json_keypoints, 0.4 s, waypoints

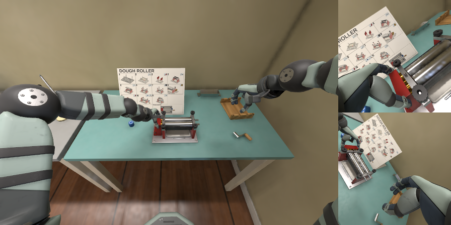R 474 -269 1164, 1 -1 -100, 98 18 0, 33, tips 13 16 104, 20 62 105, 5 62 105, -8 34 55. L 582 51 958, 0 -31 -95, -100 1 0, 69, tips 12 0 105, 20 -81 106, 5 -81 105, -8 -36 47. Base. Camera 135 -1 1481, 70 -1 -71, -2 -100 0
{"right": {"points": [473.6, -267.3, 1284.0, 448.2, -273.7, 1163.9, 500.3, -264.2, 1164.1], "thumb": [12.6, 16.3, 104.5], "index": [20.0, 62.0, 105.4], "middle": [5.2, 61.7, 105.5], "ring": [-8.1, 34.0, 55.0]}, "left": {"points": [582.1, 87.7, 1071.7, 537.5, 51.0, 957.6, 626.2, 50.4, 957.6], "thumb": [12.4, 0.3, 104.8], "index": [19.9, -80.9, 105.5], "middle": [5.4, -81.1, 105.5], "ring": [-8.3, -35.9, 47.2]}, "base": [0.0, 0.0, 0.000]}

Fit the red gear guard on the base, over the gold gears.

{"right": {"points": [490.0, -308.4, 1210.3, 480.6, -325.2, 1090.8, 510.3, -317.6, 1091.4], "thumb": [13.1, 27.7, 102.3], "index": [19.5, 55.3, 104.4], "middle": [5.2, 54.9, 103.5], "ring": [-8.1, 33.8, 54.6]}, "left": {"points": [582.5, 92.4, 1084.5, 536.1, 55.7, 970.4, 628.3, 55.0, 970.3], "thumb": [12.5, 1.5, 105.2], "index": [20.0, -83.0, 105.6], "middle": [5.3, -82.7, 105.7], "ring": [-8.2, -35.9, 47.3]}}
